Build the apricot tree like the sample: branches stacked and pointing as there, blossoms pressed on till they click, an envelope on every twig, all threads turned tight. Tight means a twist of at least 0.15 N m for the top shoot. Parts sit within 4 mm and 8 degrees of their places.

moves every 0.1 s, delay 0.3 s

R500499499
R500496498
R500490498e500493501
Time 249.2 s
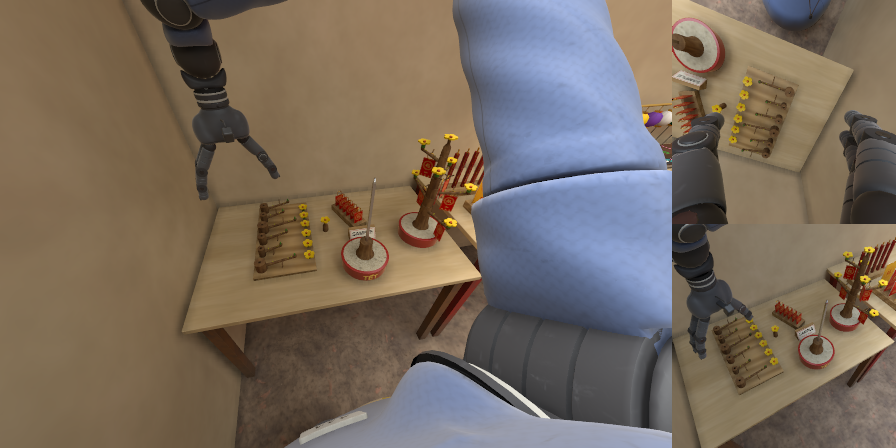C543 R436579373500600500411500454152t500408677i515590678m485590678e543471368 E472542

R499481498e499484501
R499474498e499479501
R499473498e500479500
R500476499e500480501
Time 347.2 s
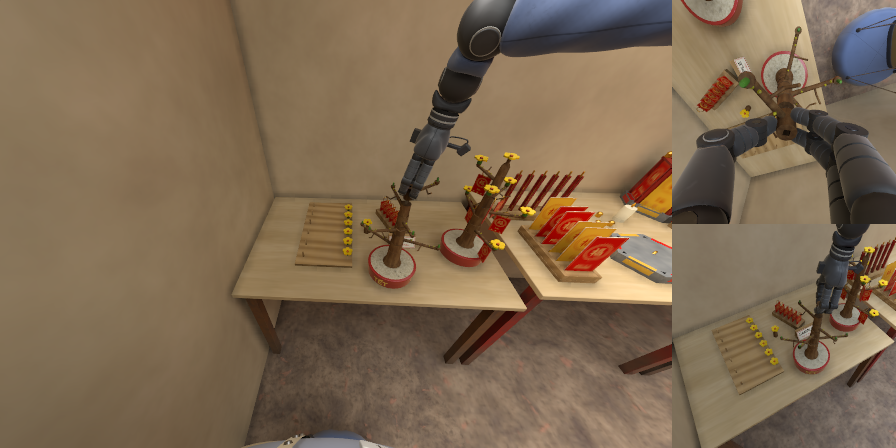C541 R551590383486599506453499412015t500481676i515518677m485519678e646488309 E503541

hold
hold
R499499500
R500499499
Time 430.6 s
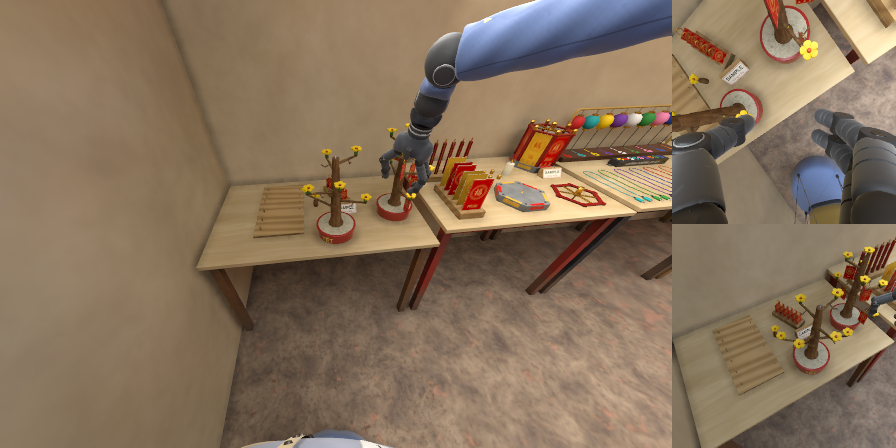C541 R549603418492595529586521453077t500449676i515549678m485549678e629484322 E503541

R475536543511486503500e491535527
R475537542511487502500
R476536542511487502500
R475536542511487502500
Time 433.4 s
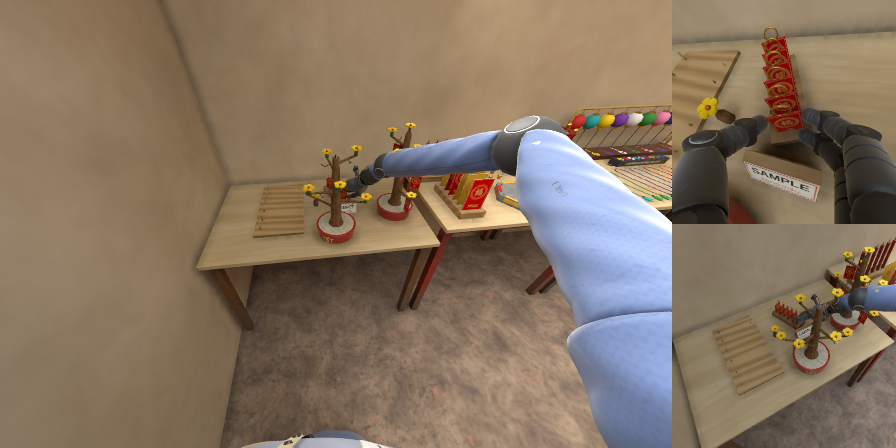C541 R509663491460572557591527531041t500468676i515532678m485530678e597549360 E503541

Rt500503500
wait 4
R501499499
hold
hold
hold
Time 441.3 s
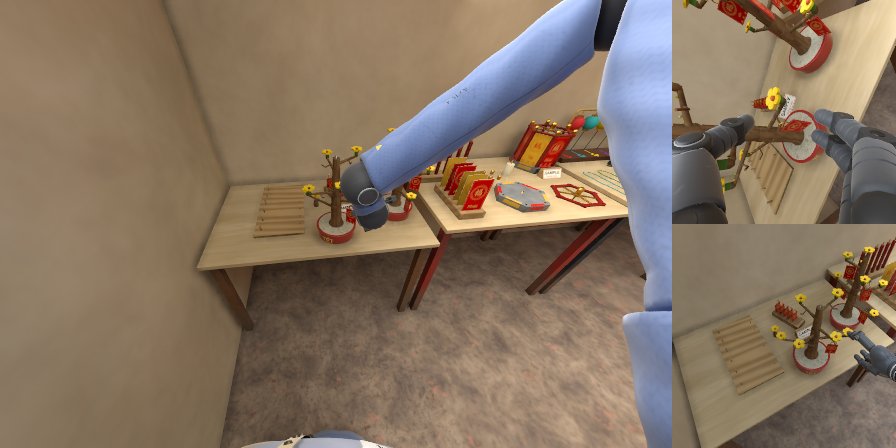C541 R523616407504556583522581445078t500449677i515550678m485550678e599492344 E503541

R497478547484511530500e556527482
R498488554484512533500e548538490
R499499556486512533500e537546498
R497512555489511531500e527552505
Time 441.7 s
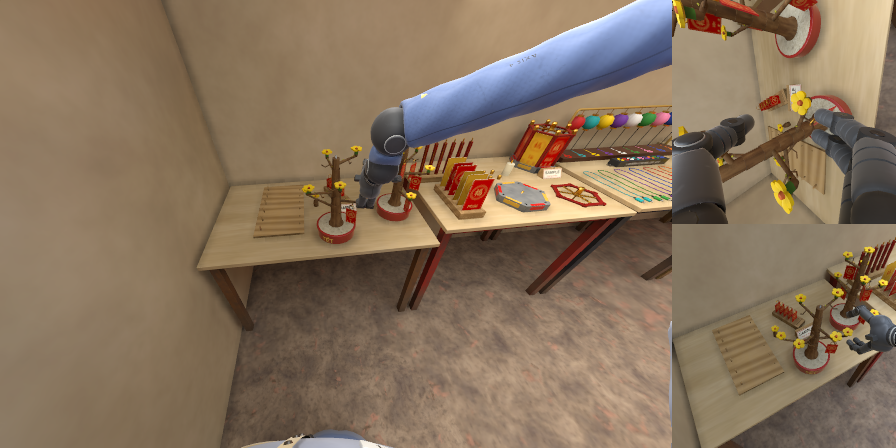C541 R523606423492570571482569430078t500449677i515550678m485550678e623497335 E503541

R495523551493510527500e517555510
R492531547497510524500e511558513
R489538543501509520500e504558515
R488542541502508518500e498557516
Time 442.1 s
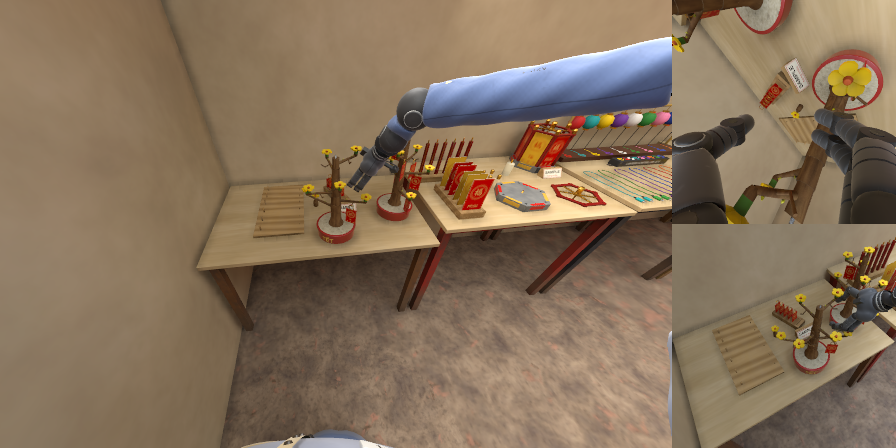C541 R521611445472574561445540427078t500449677i515550678m485550678e632515337 E503541

R488544540502506515500e493555516
R488544539502505513500e487552517
R488544539502504510500
R488545538502503508500
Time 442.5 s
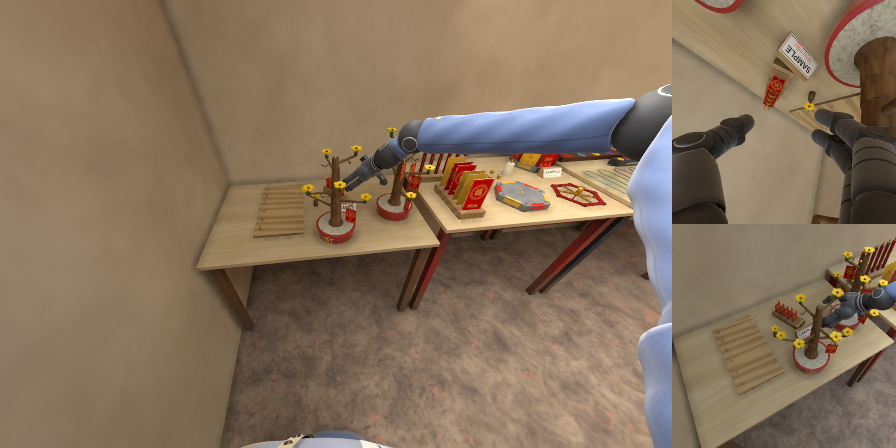C541 R516628463462566565428523434078t500449677i515550678m485550678e631537343 E503541

R488546539501503508500
R489546538501503508500e470546516
R489545538501502507500
R491533528501501505500
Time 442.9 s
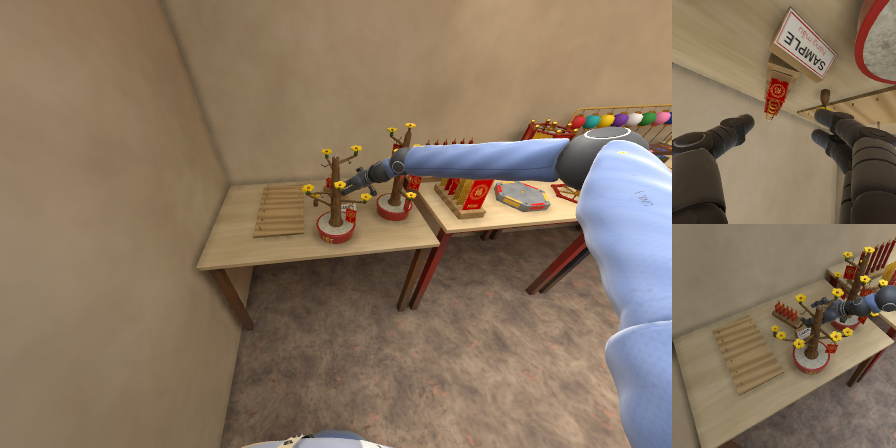C541 R512646480457560567422513439078t500449677i515550678m485550678e622555350 E503541

R495517513501501502500
hold
hold
hold
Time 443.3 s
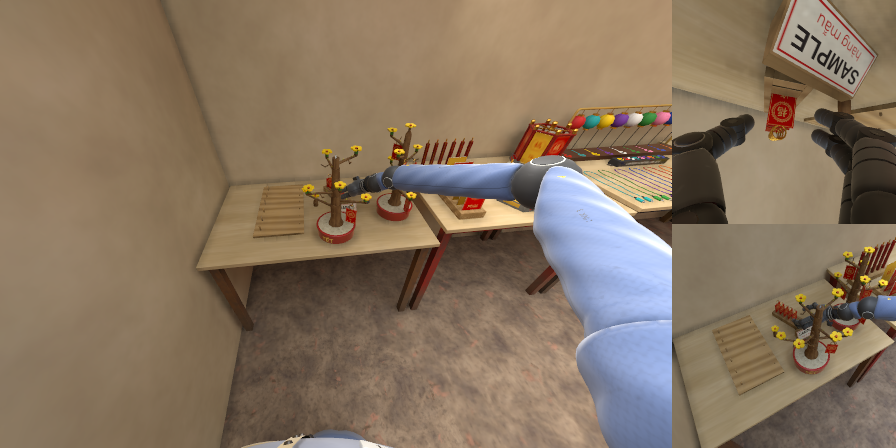C541 R509660492454557568420507440078t500449677i515550678m485550678e613568354 E503541

hold
hold
R498499500
hold
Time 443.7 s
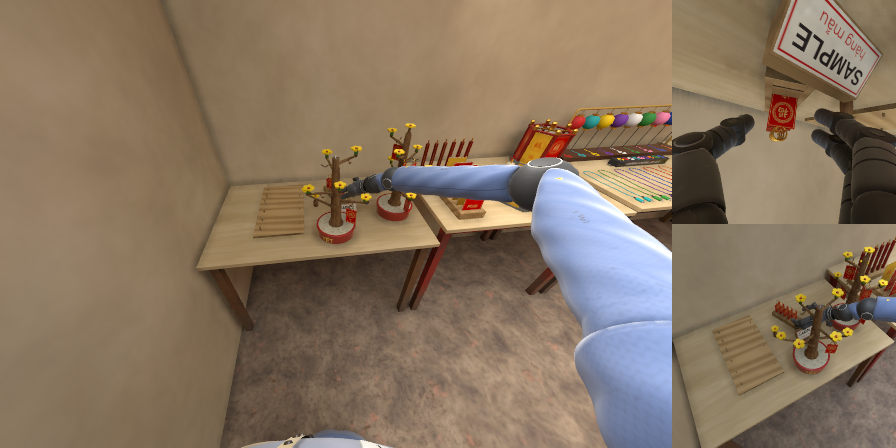C541 R509660492455556569420508441078t500449677i515550678m485550678e613568354 E503541

hold
hold
R497503506t500505500i500495500m500495500
R494508512t500512500i500488500m500488500
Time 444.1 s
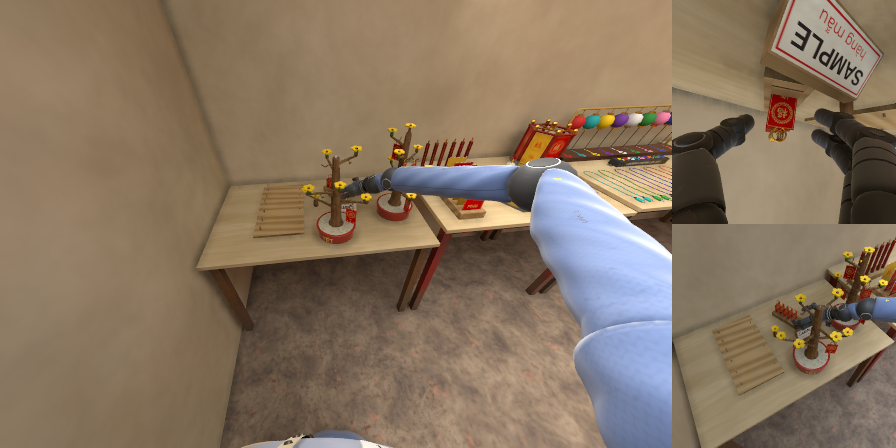C541 R509661492455556569420508441078t500449677i515550678m485550678e612569354 E503541

R492509514t500512500i500488500m500488500
R492506512t500512500i500488500m500488500
R496503506t500512500i500487500m500488500
R498500501t500502499i500498499m500498499
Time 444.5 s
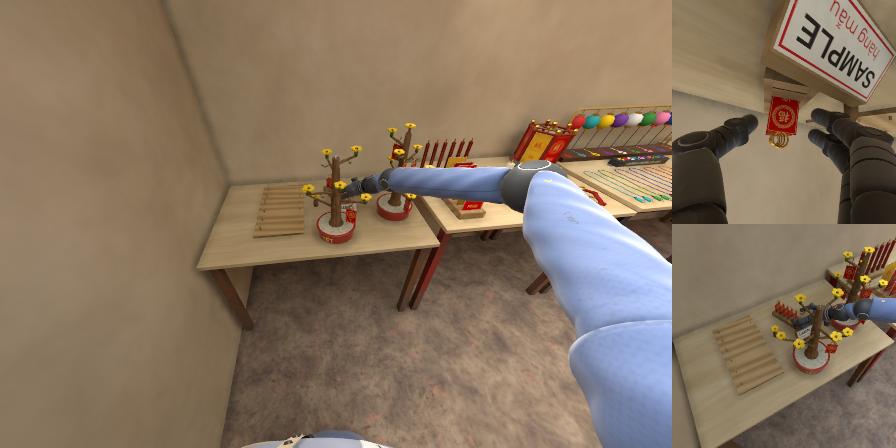C541 R507664496454557569420508440059t500459677i515540679m485540678e607571356 E503541

Rt500505499i500496499m500496499
R499498499t500501500m500499500
Rt500505500i500495500m500496500
hold
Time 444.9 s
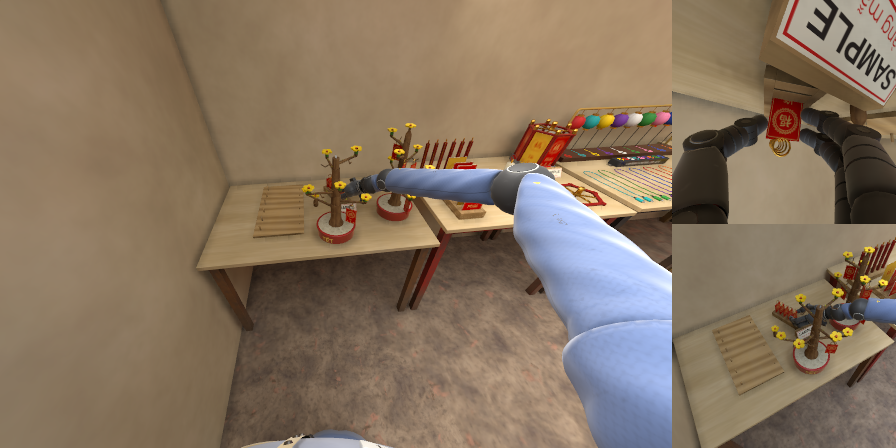C541 R506665498455556569420508441043t500467676i515532678m485533677e605573357 E503541

Rt500504499
Ri500498499m500496499
Rt500504499m500495499
hold
hold
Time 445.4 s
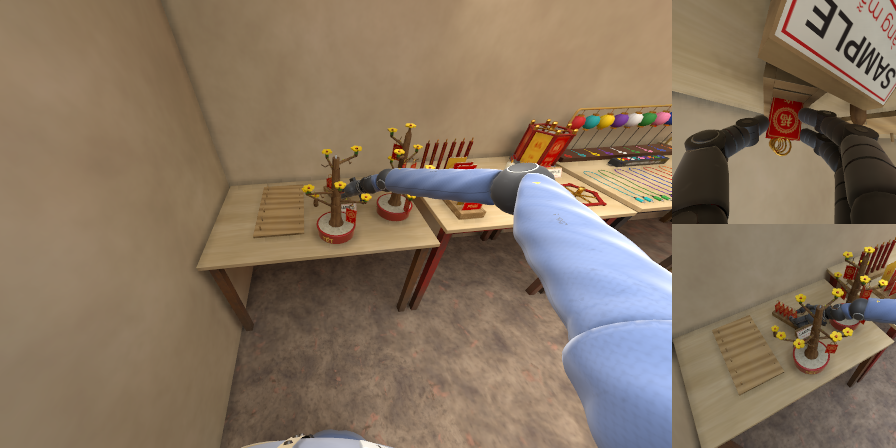C541 R506665498455556569420508441038t500469676i515527678m485532678e605573357 E503541

hold
hold
R500498499
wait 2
R499498499
hold
